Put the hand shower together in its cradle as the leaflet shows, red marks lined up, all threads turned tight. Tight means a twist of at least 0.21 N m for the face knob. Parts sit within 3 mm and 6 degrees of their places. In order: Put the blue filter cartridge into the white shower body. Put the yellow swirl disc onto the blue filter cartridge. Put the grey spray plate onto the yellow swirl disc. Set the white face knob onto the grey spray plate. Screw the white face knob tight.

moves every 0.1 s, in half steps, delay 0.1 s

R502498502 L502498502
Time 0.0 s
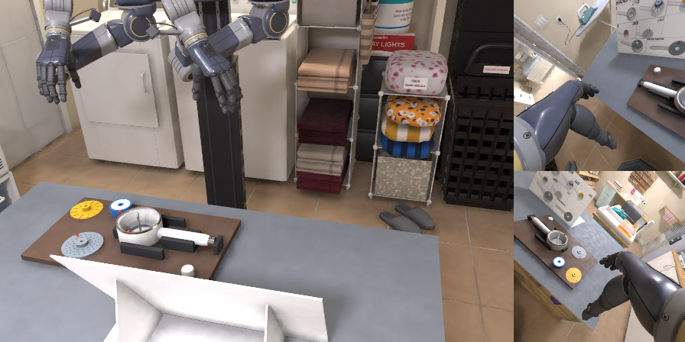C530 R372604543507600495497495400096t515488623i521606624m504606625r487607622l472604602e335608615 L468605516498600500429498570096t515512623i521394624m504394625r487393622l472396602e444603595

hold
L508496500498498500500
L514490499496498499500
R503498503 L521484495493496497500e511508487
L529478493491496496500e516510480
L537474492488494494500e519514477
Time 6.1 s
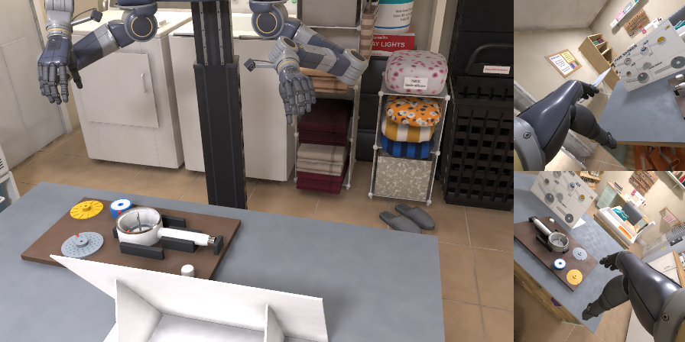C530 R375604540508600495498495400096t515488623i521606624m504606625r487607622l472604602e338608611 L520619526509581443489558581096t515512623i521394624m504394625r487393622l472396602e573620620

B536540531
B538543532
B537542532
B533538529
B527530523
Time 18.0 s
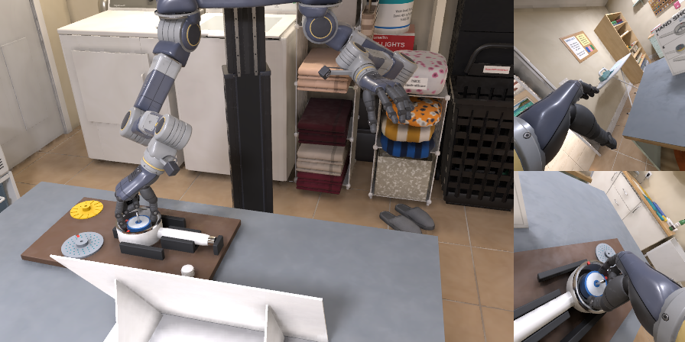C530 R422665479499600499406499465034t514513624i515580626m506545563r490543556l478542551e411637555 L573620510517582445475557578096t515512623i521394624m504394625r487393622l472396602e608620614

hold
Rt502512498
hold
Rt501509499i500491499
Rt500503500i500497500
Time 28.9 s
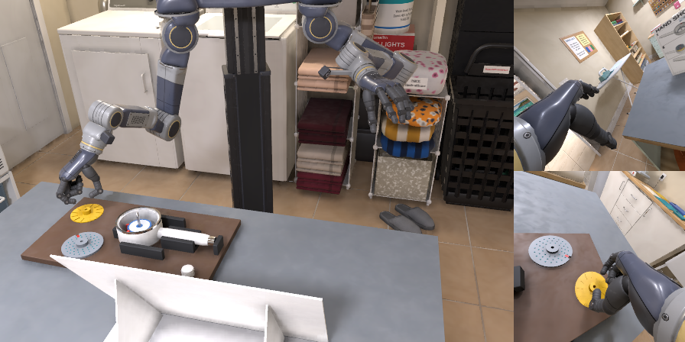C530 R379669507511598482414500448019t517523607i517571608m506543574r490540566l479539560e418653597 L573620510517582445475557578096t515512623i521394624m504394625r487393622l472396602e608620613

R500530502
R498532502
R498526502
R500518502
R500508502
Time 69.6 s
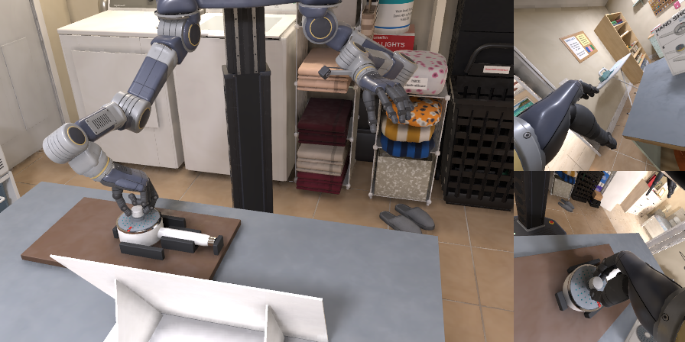C530 R423656479500600500593500538023t515527625i524565626m506565626r490541566l479539559e411618538 L573620510517582445475557578096t515512623i521394624m504394625r487393622l472396602e608620613

R498500502t500510497i499496498m500496498r500500498l500500498
R498500502500508500500t501518495i498494498m500494497r500500497
R500498502500544500500i499493498m500493497l500500497
R502498502498582500500t502516495r500500497
R500498504498602500500t503516496i499492498m499492497r500500497l501501498
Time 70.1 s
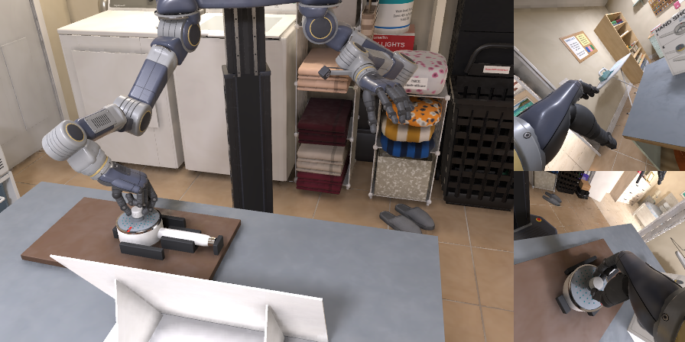C530 R422656479500600500599500515020t514529624i524564625m507564625r490540564l479540557e410622541 L573620510517582445475557578096t515512623i521394624m504394625r487393622l472396602e608620613

R500498504500606500500r500500497l501501498
R500498502500608500500r500500497l501501498
R500500502500608500500
R500500502500606500500r500500497l500500498
R500500502500606500500
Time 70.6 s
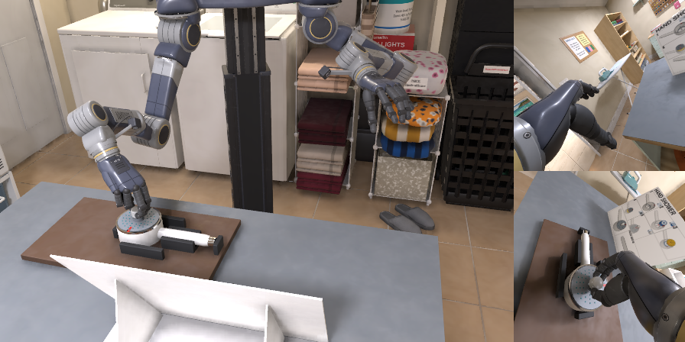C530 R422656480500600500566500425020t515529624i524564625m506564625r490540560l479541554e417642559 L573620510517582445475557578096t515512623i521394624m504394625r487393622l472396602e608620613

R500500502500608500500
R500500502500608500500r499501498l500501498
R500500502500606500500
R500500502500606500500
R500500502502608500500r500502499e521488473
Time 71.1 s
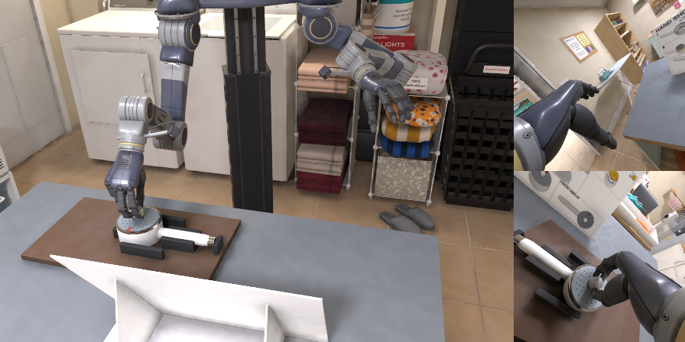C530 R422656480501600500471500404020t515529624i524564625m506564625r490541557l479542551e429650569 L573620510517582445475557578096t515512623i521394624m504394625r487393622l472396602e608620613

R500500500502608502500
R498500500502608502500
R498500502500604500500
R500500502500586500500
R500500502502566500500
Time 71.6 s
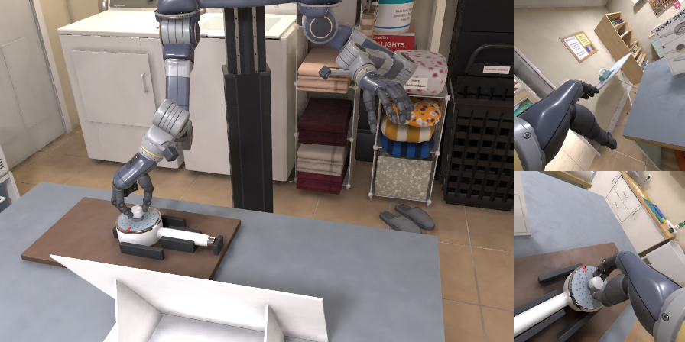C530 R422657480500600499404500471020t515529624i524564625m506564625r490543556l478542551e436645557 L573620510517582445475557578096t515512623i521394624m504394625r487393622l472396602e608620614

R498498502502556500500
R498498502502556500500e546468460
R498498500500560500500e578460460
R500498502500564500500e588446460
R500500502500562500500e574436459
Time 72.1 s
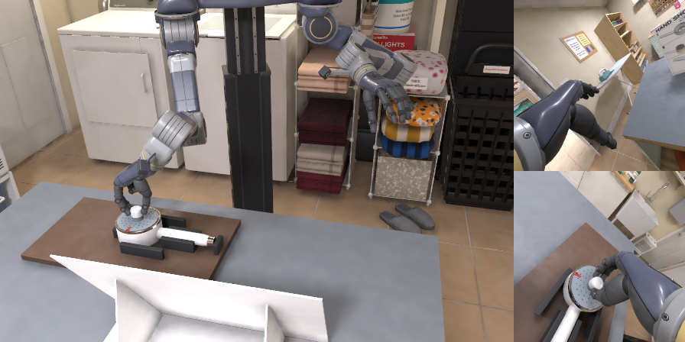C530 R422656479500600499404500528020t514529624i524564625m506564625r490543556l478542551e448636546 L573620510517582445475557578096t515512623i521394624m504394625r487393622l472396602e608620614

R500500502500540500500e545452470
R500500502500514500500
hold
hold
Rt504516495i498492497
hold
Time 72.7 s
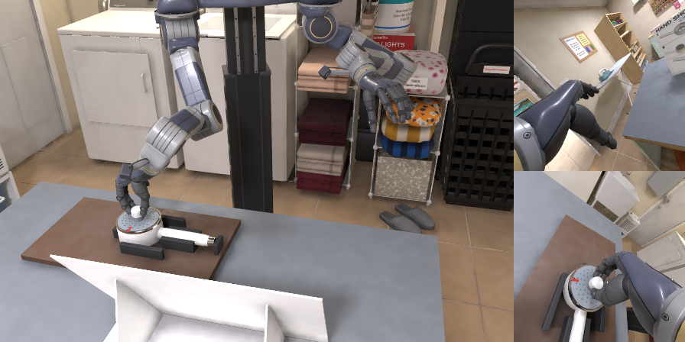C530 R423657479500600500413500550020t514529624i524564625m506564625r490543556l478542551e458627541 L573620510517582445475557578096t515512623i521394624m504394625r487393622l472396602e608620614

hold
R496500504
hold
hold
Rt502514496i499493498m500495498
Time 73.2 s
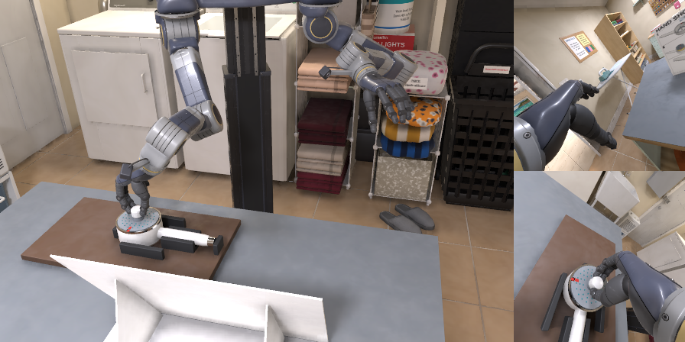C530 R422657480500600500413500550020t516529624i523564625m506564625r490543556l478542551e458627541 L573620510517582445475557578096t515512623i521394624m504394625r487393622l472396602e608620614

Rt501506498i500497499m500498499e508494496
Rt500499500i500501500m500501500
R500500502500492500500t500498500i500502500m500502500
R498500502500454500500t500497500i500503500m500503500
R498500502500414500500t500496500i500504500m500504500
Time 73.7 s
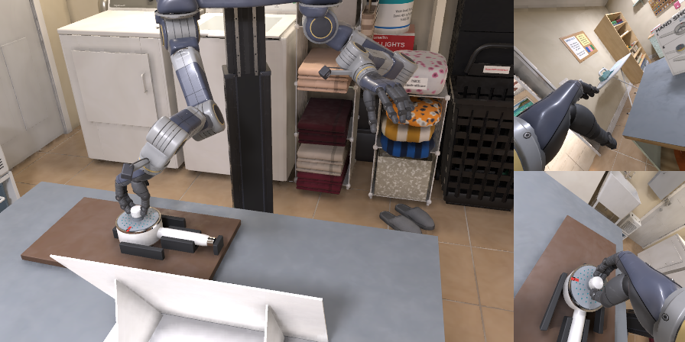C530 R422657480500600500410500544024t516527624i524566625m505566625r490543556l478542551e459627541 L573620510517582445475557578096t515512623i521394624m504394625r487393622l472396602e608620614

R498500502500396500500
R500498502500394500500m500503500r500499502l500499501
R498498502500394500500i500501500r500497503l501497503
R498500502500394500500i500501500r500498506l500498505
R498500502500394500500m501501500r500499504
